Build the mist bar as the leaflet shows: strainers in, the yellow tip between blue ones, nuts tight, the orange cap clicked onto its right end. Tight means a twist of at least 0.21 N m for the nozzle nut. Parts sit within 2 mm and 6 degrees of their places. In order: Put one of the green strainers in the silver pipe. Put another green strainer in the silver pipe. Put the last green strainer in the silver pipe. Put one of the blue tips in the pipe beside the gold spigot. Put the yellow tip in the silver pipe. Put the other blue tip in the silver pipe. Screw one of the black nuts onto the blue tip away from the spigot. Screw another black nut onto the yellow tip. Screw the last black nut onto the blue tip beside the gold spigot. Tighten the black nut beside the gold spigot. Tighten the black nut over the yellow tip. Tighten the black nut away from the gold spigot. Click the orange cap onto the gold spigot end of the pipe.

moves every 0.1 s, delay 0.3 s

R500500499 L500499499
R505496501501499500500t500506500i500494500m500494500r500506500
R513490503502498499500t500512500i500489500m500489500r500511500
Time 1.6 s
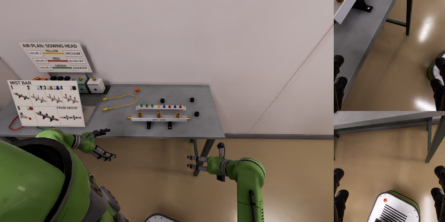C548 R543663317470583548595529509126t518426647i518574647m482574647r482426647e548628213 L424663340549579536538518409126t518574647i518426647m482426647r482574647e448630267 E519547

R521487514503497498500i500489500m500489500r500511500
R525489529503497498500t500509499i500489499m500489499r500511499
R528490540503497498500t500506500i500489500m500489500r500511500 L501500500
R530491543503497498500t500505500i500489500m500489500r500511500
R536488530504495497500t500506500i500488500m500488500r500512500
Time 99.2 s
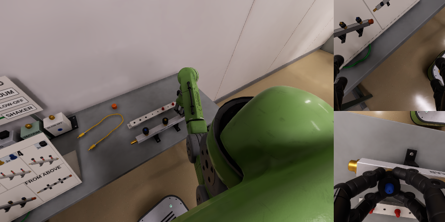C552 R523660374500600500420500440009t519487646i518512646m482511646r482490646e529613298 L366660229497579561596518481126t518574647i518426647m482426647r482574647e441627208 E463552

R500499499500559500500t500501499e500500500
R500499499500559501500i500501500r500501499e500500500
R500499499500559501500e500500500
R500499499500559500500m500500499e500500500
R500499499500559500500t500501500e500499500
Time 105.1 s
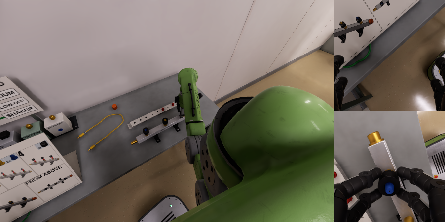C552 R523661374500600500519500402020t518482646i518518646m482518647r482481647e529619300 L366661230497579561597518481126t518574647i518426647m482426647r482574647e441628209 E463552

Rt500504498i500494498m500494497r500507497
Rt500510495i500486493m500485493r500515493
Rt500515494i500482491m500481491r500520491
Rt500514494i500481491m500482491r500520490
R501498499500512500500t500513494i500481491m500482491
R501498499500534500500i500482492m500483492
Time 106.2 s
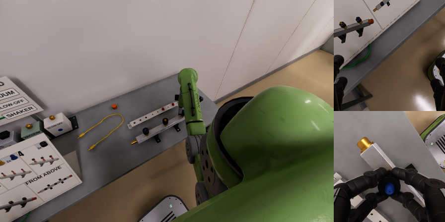C552 R523661373500600499478499402005t519490645i518510645m482508644r482492645e529617299 L366661229497579561597518481126t518574647i518426647m482426647r482574647e441628208 E463552

R500498499500559500500m500482491r500519490
R500497499500559500500t499511495i500482491m500483491e500498501
R500497499500559500500e500499501
R500497498500559500500i500483492r500518491e500501501
R500497498500559500500t499510495m500484492e500499501
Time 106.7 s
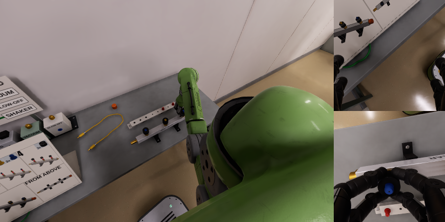C552 R523660374500600500405500470004t519490645i518510645m482508644r482492645e529613298 L366660229497579561597518481126t518574647i518426647m482426647r482574647e441627208 E463552

R500497498500559500500r500517491e500499501
R500497498500559500500i500484492e500499501
R500497498500559500500e500498500
R500497498501559500500e500498500
R499497498501558500500e500499500
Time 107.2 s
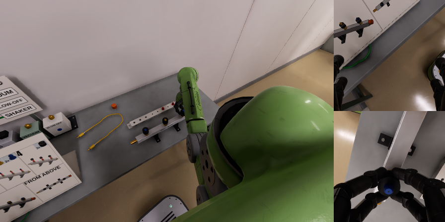C552 R523660373500600500419500559004t519490645i518510645m482508644r482491645e529612298 L366660229497579561597518481126t518574647i518426647m482426647r482574647e440627208 E463552

R499497499500559500500e500499501
R499497499500555501500e500499501
R499497499501548501500e500499500
R499497499501538500500e500500500
R499497499500528500500t499511495i500483492m500483492r500518491e500501501
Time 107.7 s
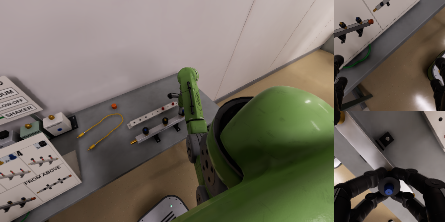C552 R523660373500600500520500598004t519490645i518510645m482508645r482491645e529612298 L366660229497579561596518481126t518574647i518426647m482426647r482574647e440627208 E463552

R499497499500518500500
hold
hold
hold
R499497499500514500500r500516492
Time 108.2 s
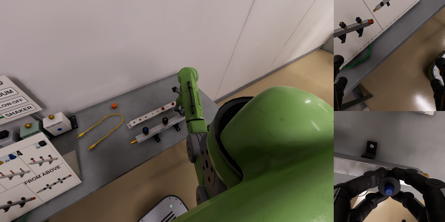C552 R523660373500600500573500568004t519490645i518510645m482508645r482492645e529612298 L366660229497579561596518481126t518574647i518426647m482426647r482574647e440627208 E463552

R499497499500527500500i500484493m500483492e500500501 Le500499500
R499497499501531500500
R500497499501526501500t500510496r500515493
R500497499500515501500
R499497500500506500500i500486493m500484492r500514493
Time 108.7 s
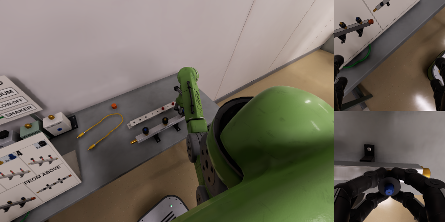C552 R523660373500600499585500553004t519490645i518510645m482509645r482492645e529611298 L366659229497579561596518481126t518574647i518426647m482426647r482574647e440627208 E463552

Rt499509496i500487494m500485493r500513494
Ri500488494m500486493r500512494
Rt499506497i500491496m500490495r500509496
Rt500502499i500497499m500496499r500503499
Rt500499500i500501500m500499500r500499500
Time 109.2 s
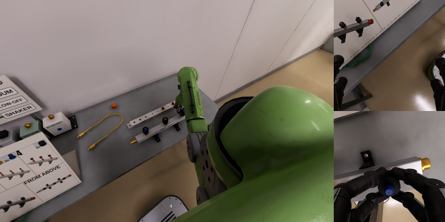C552 R523660374500600500595500532004t519490645i518510645m482509645r482492645e529611298 L366659229497579561597518481126t518574647i518426647m482426647r482574647e440626208 E463552

Rt500499500i500501500m500501500r500499500
Rt500499500i500502500r500498500
Rt500498500i500503500m500502500r500497500
Rt500494500i500507500m500506500r500491500
Rt500489500i500511500m500511500r500485500
Rt499492501i500512501m500512500r500484501
R501500499i500507501m500507501r500489501
R501499498500498500500i500502501m500502501r500498501
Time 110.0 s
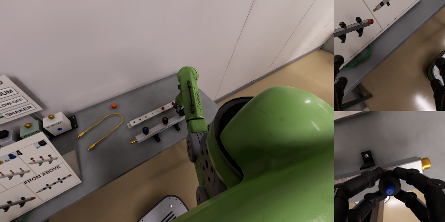C552 R523659374500600500595500531015t519484646i518515646m482515646r482487645e529611298 L366659230497579561597518481126t518574647i518426647m482426647r482574647e440626209 E463552

R501494498500487500500i500499500
R501488499500474500500r500503500
R501485499500466500500m500499500
R501485499500463500500
R499486498500456500500
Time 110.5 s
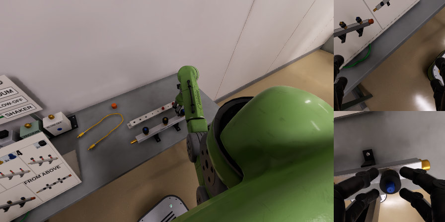C552 R523657374500600500591500542029t518478647i518523647m482523647r482476647e529610298 L366659229497579561597518481126t518574647i518426647m482426647r482574647e441626208 E463552

R497487497500449500500
R493491494499444500500
R490495492499443500500
R488498491500443500500
R487499491500443500500
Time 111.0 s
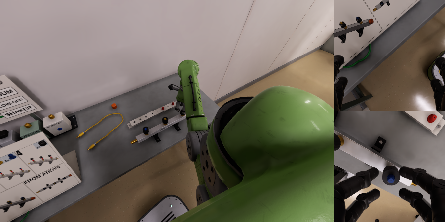C552 R522650373500600501535499594029t518478647i518522646m482522647r482477647e529609299 L366659230497579561597518481126t518574647i518426647m482426647r482574647e441626208 E463552

R487500491500443500500
R488500492499444500500
R489500492499444500500e497500495
R488499492500443500500e497497494
R488499491500443500500e497498493
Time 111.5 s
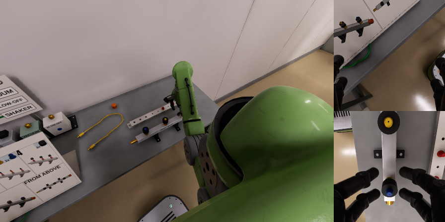C552 R515650369500600501439500579028t518478647i518522646m482522647r482478647e527613297 L366659230497579561597518481126t518574647i518426647m482426647r482574647e441626209 E463552

R488500491500443500500e497500495
R488500491499443500500e497501496
R488500492499443500500e497501496
R488499492500443500500e497501496
R489499492500443500500e498501495
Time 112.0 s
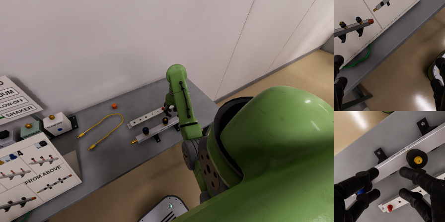C552 R509651365500600500400500491028t518478647i518522646m482522647r482478647e526614295 L366660230497579561596518481126t518574647i518426647m482426647r482574647e441627209 E463552

R488499491500443500500e498501494
R488499491500443500500e498500495
R488500491500443500500e498501495
R489502491499443500500e498503496
R491507493499443500500e499506497 Le500500500
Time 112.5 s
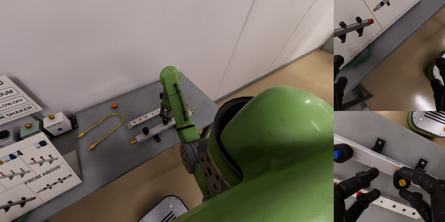C552 R502650361500600500455501411028t518478647i518522646m482522647r482478647e525614292 L366660230497579561597518481126t518574647i518426647m482426647r482574647e441627208 E463552

R495511496500445500500e500505496
R498513498500452501500e501505496
R501513499500459501500e501506497 Le500499500
R502514499500464500500
R501513499500467500500
